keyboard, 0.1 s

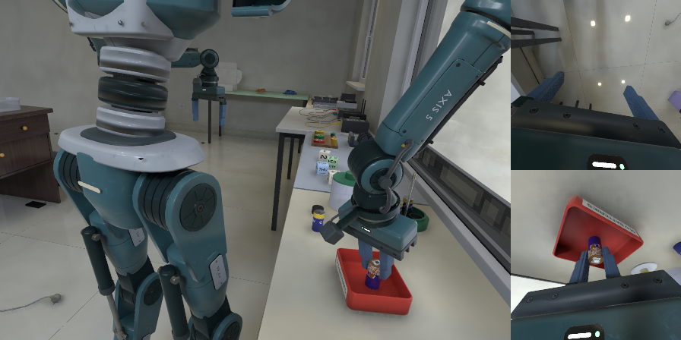R 232 323 450, 27 94 21, -62 0 79, 25. L -159 200 1102, 0 100 0, -85 0 52, 110. Base. Camera 369, 2 33 94, 100 -6 0

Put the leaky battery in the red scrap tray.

R> z10
